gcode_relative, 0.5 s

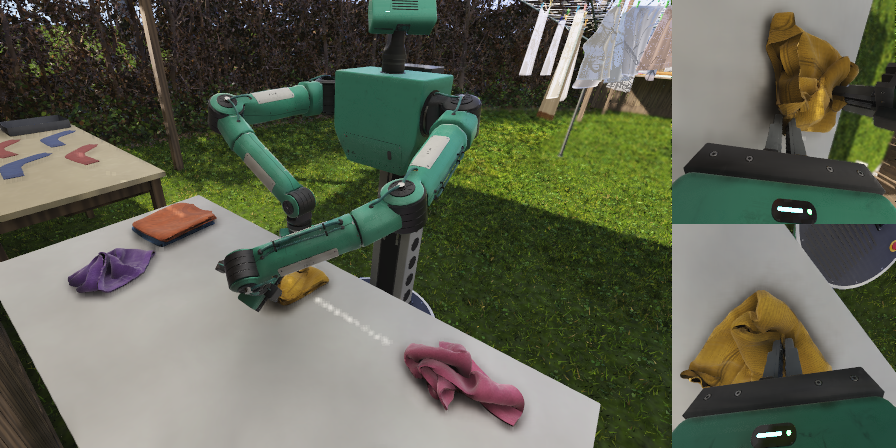R 487 8 833, 0 0 -100, -83 56 0, 5. L 640 69 847, -55 -23 -81, -83 -1 56, 7. Base. Camera 1081 630 1461, -67 -55 -49, -65 76 3

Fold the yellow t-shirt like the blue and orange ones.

T1 G91 G1 X22.0 Y-15.5 Z42.2 A1.9 B3.7 C0.0 S7.1
T2 G91 G1 X0.0 Y0.0 Z0.0 A0.0 B0.0 C0.0 S6.6
